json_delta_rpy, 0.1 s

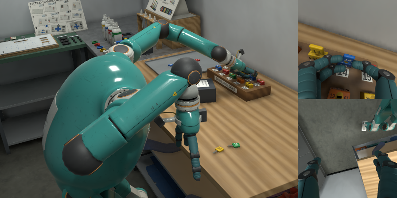R 202 -464 254, 0 0 -100, 0 100 0, 126, tips 0 -75 146, 12 74 147, -12 74 147. L 725 363 71, 77 13 -63, 34 -91 23, 16, tips 0 18 130, 12 -18 131, -12 -11 130. Base. Camera 25 -1228 818, 10 89 -45, 99 -15 -8

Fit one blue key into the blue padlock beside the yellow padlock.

{"left": {"grip": 0.10, "thumb": {"thumb_x": 0.0, "thumb_y": 1.3, "thumb_z": 0.2}, "index": {"index_x": 0.0, "index_y": -1.8, "index_z": -0.1}}}
